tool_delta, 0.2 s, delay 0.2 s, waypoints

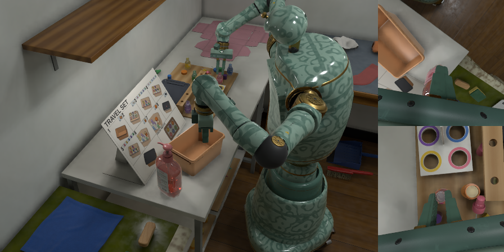R 145 1046 1732, -8 91 -42, -98 0 20, 16. L 42 863 995, 1 100 -1, -1 -1 -100, 0. Base. Camera 1898, -1 63 78, 100 2 0

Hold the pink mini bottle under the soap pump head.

R510479469499500499484 L501500500501500501500
